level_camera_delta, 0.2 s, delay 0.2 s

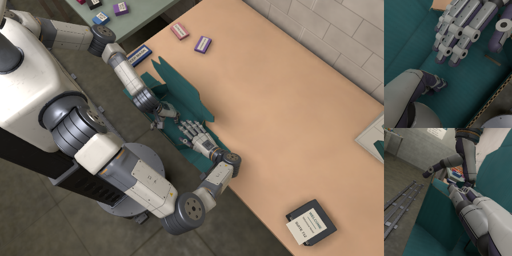R -84 1124 384, -45 85 27, -49 -49 72, 29, tips 55 104 74, 27 143 96, 4 153 102, -17 144 97, -39 125 82. L -198 1094 469, -32 93 -17, -83 -36 -42, 96, tips 15 8 123, 21 -105 124, 4 -107 125, -12 -107 122, -28 -104 102. Camera 1933, -7 92 38, 100 7 0

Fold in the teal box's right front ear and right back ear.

R500519500500505495501t498500501i501500500m500501500r500500501l496494507 L495509502498499505500t499504500i500499500m497503501r500500500l500499500
